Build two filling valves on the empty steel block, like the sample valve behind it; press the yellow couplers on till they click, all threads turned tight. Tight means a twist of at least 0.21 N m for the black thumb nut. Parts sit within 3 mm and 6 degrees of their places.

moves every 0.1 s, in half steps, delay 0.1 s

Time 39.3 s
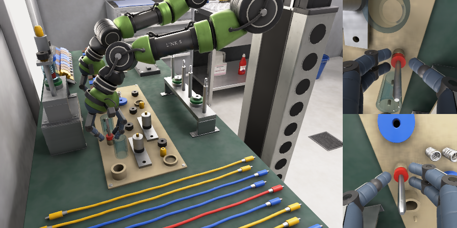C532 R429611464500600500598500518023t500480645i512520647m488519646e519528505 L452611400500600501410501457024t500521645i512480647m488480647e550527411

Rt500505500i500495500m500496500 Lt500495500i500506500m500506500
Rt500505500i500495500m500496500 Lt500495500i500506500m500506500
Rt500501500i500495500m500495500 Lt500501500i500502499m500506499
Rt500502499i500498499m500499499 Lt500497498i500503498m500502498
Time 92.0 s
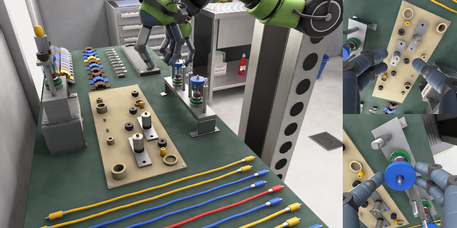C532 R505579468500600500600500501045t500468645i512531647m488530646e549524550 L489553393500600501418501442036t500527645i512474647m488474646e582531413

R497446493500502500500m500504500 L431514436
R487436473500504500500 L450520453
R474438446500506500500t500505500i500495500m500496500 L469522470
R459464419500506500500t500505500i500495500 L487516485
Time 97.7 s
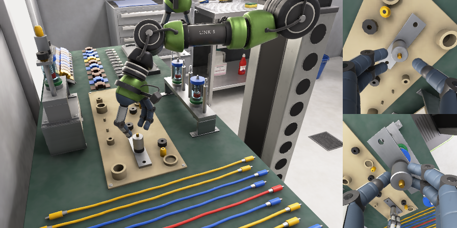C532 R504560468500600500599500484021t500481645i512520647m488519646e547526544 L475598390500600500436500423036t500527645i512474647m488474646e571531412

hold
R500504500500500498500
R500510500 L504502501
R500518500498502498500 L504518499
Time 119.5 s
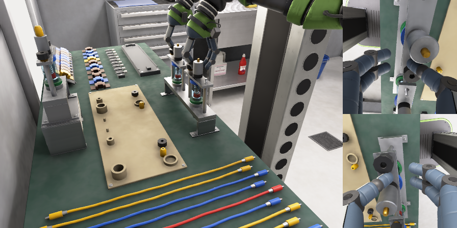C532 R505572478500600500594500535025t500480644i512521647m488522646e563516559 L519572439500600500406500465024t500520645i512479647m488479646e602525393

R477502524t500495501 L475500526t500504501
Lt500501500
Rt500500499 Lt500500499
Rt500502500 Lt500498499
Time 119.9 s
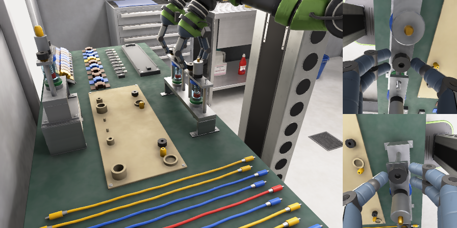C532 R501572481500600500594500535030t500474646i512521647m488522646e567516557 L515572442500600500406500465029t500525646i512479647m488479646e599527396

Lm500499500
Rt500502500
hold
R500500498t500502499 Lt500498500
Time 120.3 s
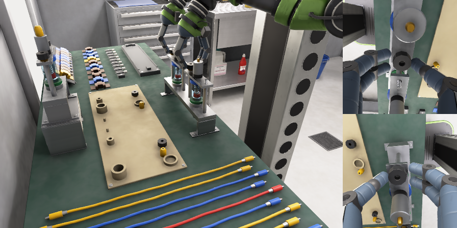C532 R501572481500600500594500535029t500475646i512521647m488522646e567516557 L515572442500600500406500466028t500524646i512479647m488478646e599527396

R500500498t500502499
R500500498t500502499
Rt500502500
hold
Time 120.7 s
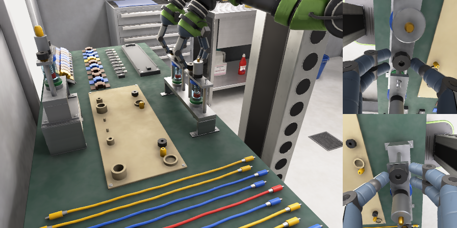C532 R501572480500600500594500535028t500477645i512521647m488522646e567516557 L515572442500600500406500466028t500523646i512479647m488478646e599527396

Lt500498499
hold
R503500507 L502500509
R504498521 L504498523
R510498533 L510498533
R521498537 L520498534
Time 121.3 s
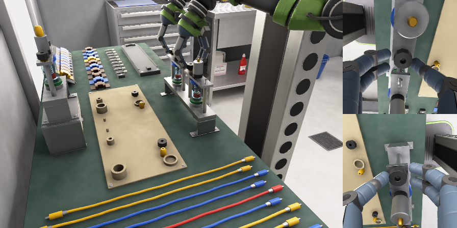C532 R501572482500600500594500535029t500476646i512521647m488522646e568515557 L515572444500600500406500465029t500524645i512479647m488478646e598527396

R533500531 L533500527
R541500518t500505498 L542500514t500496499
R545500499t500508498 L545500499t500495499
R545500480t500509498 L543500480
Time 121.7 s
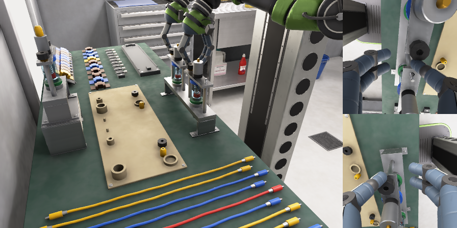C532 R506572488500600500594500534030t500475646i512521647m488522646e570510565 L520572449500600500406500466028t500523645i512479647m488478646e596527392

R534498462 L531500465
R518498451t500503499 L517500452
R499500451t500499500 L499502453t500501501
R481500462t500497501 L483502460t500502501
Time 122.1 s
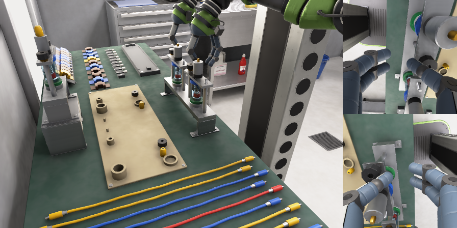C532 R510572481499600500594501535023t500481644i512521647m488522646e558513567 L525572443500600500406500466022t500518644i512479647m488478646e602524388

R470500476t500496501 L470502474t500504502
R462500488 L462500488t500505502
R462500505t500497501 L458498506t500506502
R464500517 L461498521t500506501
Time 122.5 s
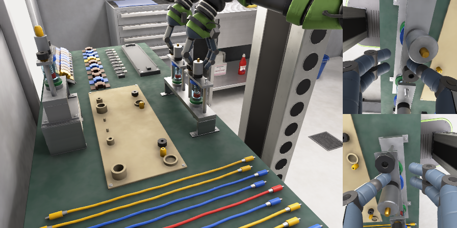C532 R505572477500600500594500535027t500478645i512521647m488522646e561516560 L519573439500600500406500465025t500520646i512479647m488478646e603525393

R473500531 L471498533t500505501
R486500540 L486500542t500502500
R504500542 L504500544
R519500536 L519500538t500499499
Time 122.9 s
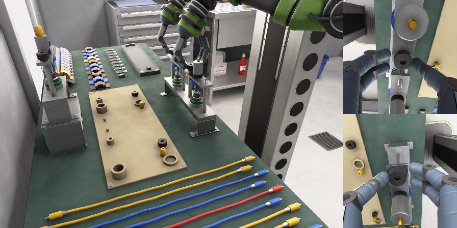C532 R501572482500600500594500535029t500475646i512521647m488522646e568515557 L515572444500600500406500465030t500526646i512479647m488478646e598527396

R533500527t500502499 L531500527t500498499
R542500514t500504499 L538500512t500498499
R543500498t500506498 L542500496t500496499
R543500480t500509498 L541500479t500495499
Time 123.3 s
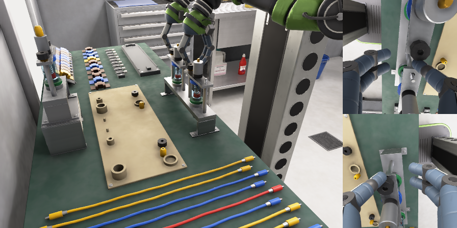C532 R505572488499600500594500534033t500471646i512521647m488522646e572511563 L519573449500600500406500466031t500527646i512479647m488478646e596527394

R532498461t500508498 L533500466t500495499
R520498449 L520500451t500497499
R500500449 L502502449
R484500456t500498501 L482502456
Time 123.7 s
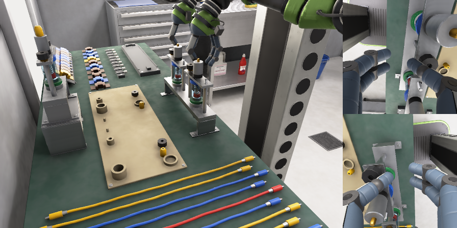C532 R511572482499600500594501535023t500482644i512521647m488522646e559512569 L525572444500600500406500466023t500519644i512479647m488478646e600525388

R469500471t500496501 L469502471t500504501
R462500488 L460500488t500503501
R460500504t500497501 L458500506t500504502
R466500520 L463498521t500504502
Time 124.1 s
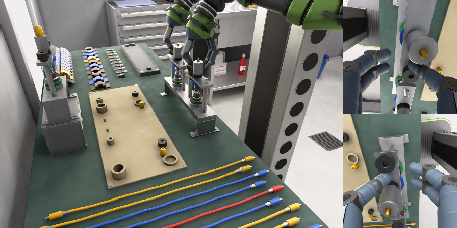C532 R505572477500600500594500535027t500478645i512521647m488522646e560516561 L520573439500600500406500465025t500521645i512479647m488478646e604525391

R475500522t500499501 L473498525t500503501
R486500518t500499500
L494500509
hold
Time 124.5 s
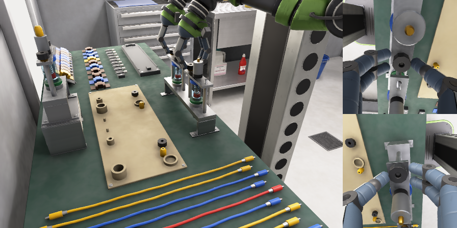C532 R501572480500600500594500535029t500476646i512521647m488522646e567516557 L515573442500600500406500465029t500525646i512479647m488478646e599527396

Rt500501500 Lt500499500
Lt500498500
R503500507 L502500509t500498499
R502500523 L502498523
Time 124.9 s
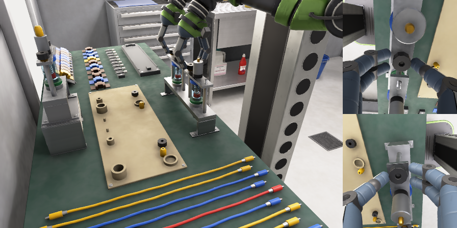C532 R501572480500600500594500535029t500476646i512521647m488522646e567516557 L515573442500600500406500466029t500524646i512479647m488478646e599527396

R510500534t500502500 L508498532
R519500536 L520498534t500498499
R531498527t500503499 L531500527t500497499
R542498514 L540500514
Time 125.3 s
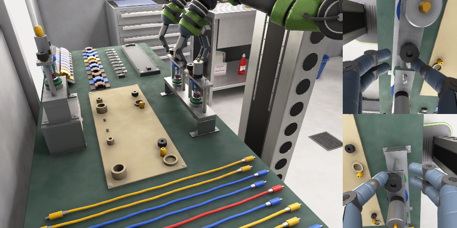C532 R502572486500600500594500535031t500473647i512521647m488522646e572513559 L516573448500600500406500466029t500525645i512479647m488478646e596527396

R545500499t500506498 L543500498t500496500
R543500480t500509498 L542500482t500495500
R532498461 L533500468
R518498451t500504499 L519500455
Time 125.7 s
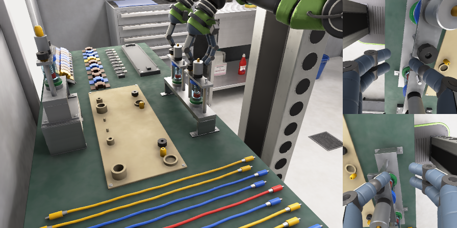C532 R509573487500600500594500534025t500479645i512521647m488522646e566510568 L523573449500600500406500466025t500521645i512479647m488478646e597526391

R499500451 L501502453
R482500458t500498501 L484502458t500502500
R471500472t500496501 L471502470t500504500
R462500486t500495501 L462500484t500506501
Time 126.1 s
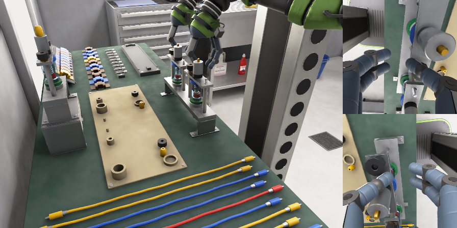C532 R509572478500600500594500535024t500481645i512521647m488522646e558514565 L523573440500600500406500466023t500518645i512479647m488478646e603524389

R462500505 L459498502t500505501
R464500519 L462498517t500506501
R473500523 L467500522t500508501i500497500m500497500
L476506518t500506500
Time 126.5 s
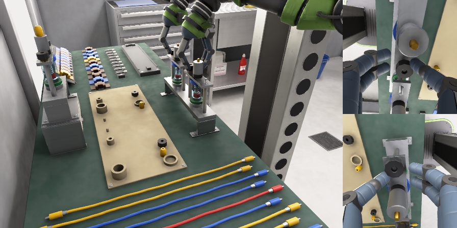C532 R502572479500600500594500535028t500476645i512521647m488522646e566516557 L516573441500600500406500465031t500526646i512478647m488478646e600526395

L484506509m500498500
Lt500499500
Lt500497500
Rt500501500
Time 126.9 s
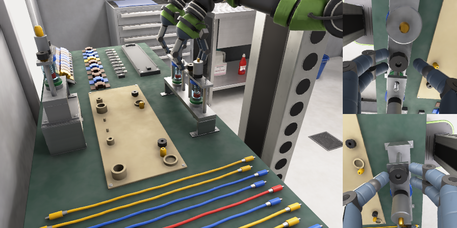C532 R501572481500600500594500535029t500476645i512521647m488522646e567516557 L514574442500600500406500466034t500527646i512476647m488476646e599527396

hold
hold
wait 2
R502498502
Rt500502500
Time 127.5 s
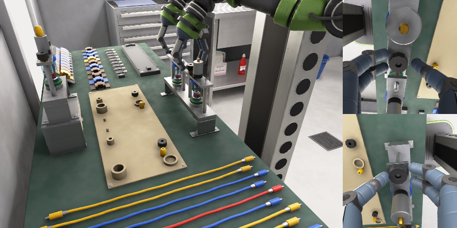C532 R501572480500600500594500535028t500476645i512521647m488522646e567516557 L514574442500600500406500466033t500526645i512476647m488476646e599527396

hold
Rt500502500
hold
Rt500502500
R502500502
R503500515
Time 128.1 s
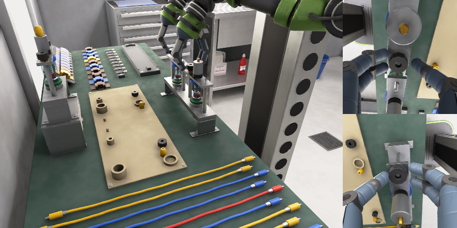C532 R501572481500600500594500535028t500476646i512521647m488522646e567516557 L514574442500600500406500466033t500526645i512476647m488476646e599527396

R504500529
R515500538t500503499
R526500536
R536500523t500505498
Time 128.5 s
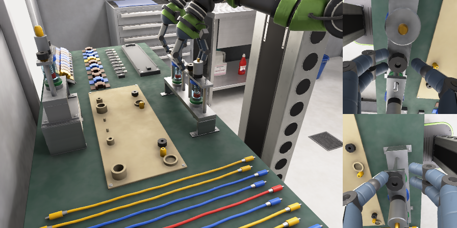C532 R502572486499600500594500535031t500473647i512521647m488522646e573512559 L514574442500600500406500466033t500526645i512476647m488476646e599527396

R543500508t500507498
R543500488
R536500472
R522500460t500501500
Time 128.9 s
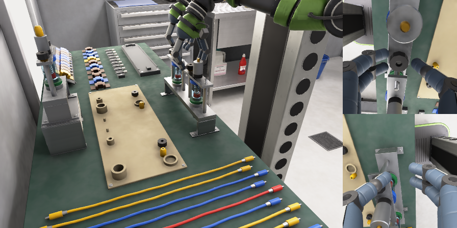C532 R509572487499600500594500534025t500480645i512521647m488522646e568510567 L514574442500600500406500466033t500526645i512476647m488476646e599527396

R507500454
R490500459t500497501
R476500465t500495501
R465500479t500494501
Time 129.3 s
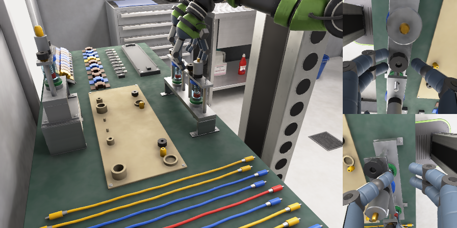C532 R509573480500600500594500535023t500482644i512521647m488522646e558513567 L514574442500600500406500466033t500526645i512476647m488476646e599527396

R460500494t500493502
R461500513t500493502
R467500522t500494501
R479500522
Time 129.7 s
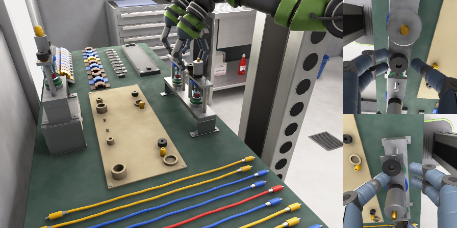C532 R503572478500600500594500535029t500475646i512521647m488522646e563516559 L514574442500600500406500465033t500526645i512476647m488476646e599527396

Rt500499500
Rt500502500
Rt500503500
hold
Rt500502499
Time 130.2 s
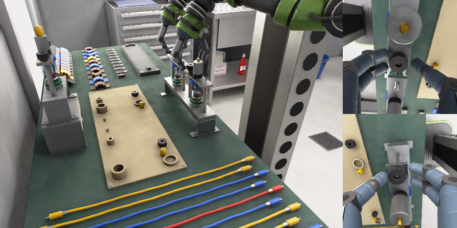C532 R501572481500600500594500535029t500475646i512521647m488522646e567516557 L514574442500600500406500466033t500526645i512476647m488476646e599527396

Rt500502499
R498502500500492500500t500499499i500503500m500503500 L500500500500478500500
R494506497500478500500 L502500500500442500500
R493506496500466500500 L502500500500410500500
R494504497500460500500 L502500498500394500500
